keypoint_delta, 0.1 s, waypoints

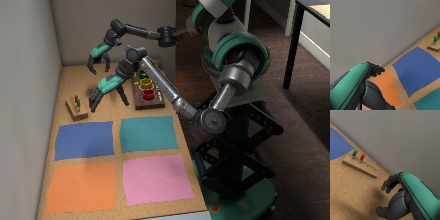R -314 831 1568, 0 100 0, -97 0 -24, 40, tips 15 19 125, 24 74 125, 6 74 125, -10 40 66, -21 39 59. L -207 736 1131, 0 100 0, 99 0 14, 96, tips 15 12 123, 21 -106 124, 4 -106 125, -12 -107 122, -28 -104 102. Base. Camera 1763, -1 56 83, 100 1 0

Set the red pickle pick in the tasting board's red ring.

R470500450495500501505500499t500500500i500500500m500500500r500500499l500501499 L500499500501501500501501500 B500500500
